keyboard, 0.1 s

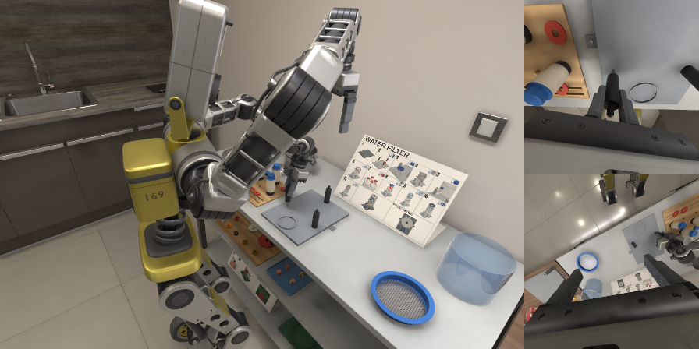R 172 253 679, 0 100 0, -40 0 92, 110. L 126 676 969, -24 97 -10, 39 0 -92, 23. Base. Camera 767, 1 53 85, 100 -3 0

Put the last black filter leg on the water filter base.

L> f2 w1 x23
